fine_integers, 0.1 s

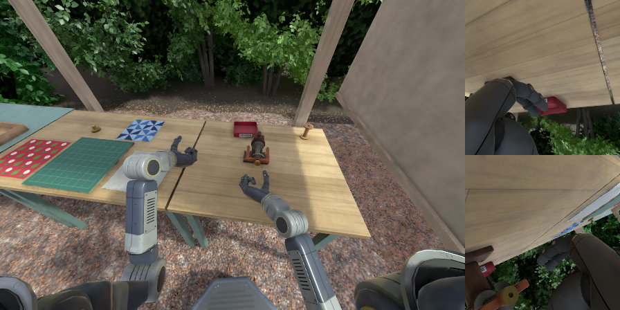R 490 -118 130, 99 -15 1, 13 84 -53, 64, tips 15 7 124, 24 86 125, 7 86 125, -10 40 66, -21 39 60. L 588 158 221, 100 -9 0, 4 45 89, 60, tips 15 -9 124, 24 -84 125, 6 -84 125, -10 -40 66, -21 -39 60. Base. Camera 113 -4 637, 70 -4 -71, -5 -100 0
48994,-11772,13031,-3240,15578,-5603,6382,1505,744,12428,2374,8615,12545,651,8638,12537,-1037,4025,6615,-2141,3909,5984,58809,15819,22085,9143,13478,7946,6003,1507,-924,12426,2376,-8406,12529,582,-8446,12537,-964,-4044,6604,-2124,-3867,5957,0,0,0

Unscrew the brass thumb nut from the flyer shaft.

50697,-12486,12712,-2046,15677,-4810,6390,1519,693,12420,2372,8599,12537,662,8644,12535,-1048,4033,6609,-2080,3887,5940,58824,15826,22059,9136,13475,7944,6035,1469,-879,12422,2375,-8425,12530,586,-8426,12532,-968,-4059,6598,-2103,-3867,5950,13,19,-2
